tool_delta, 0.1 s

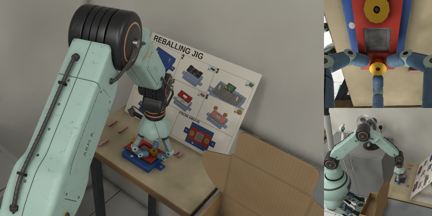R 4 769 806, 1 100 0, 94 -1 34, 31, tips 0 -24 133, 20 12 132, -21 12 133. Camera 1608, 2 59 80, 100 -4 0

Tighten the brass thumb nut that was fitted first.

R501500500500500500491t500505500i496498500m504497500
